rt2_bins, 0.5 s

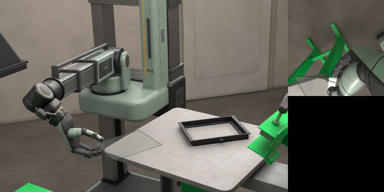R 614 369 935, -31 94 -14, 5 -13 -99, 23, tips 15 27 125, 21 66 126, 4 66 125, -12 67 122. Camera 1632 1186 1575, -79 -50 -35, -52 85 -5

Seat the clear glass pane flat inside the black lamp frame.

0 127 131 128 128 128 128 214 128 132 128 128 124 128 128 124 128 128 124 128
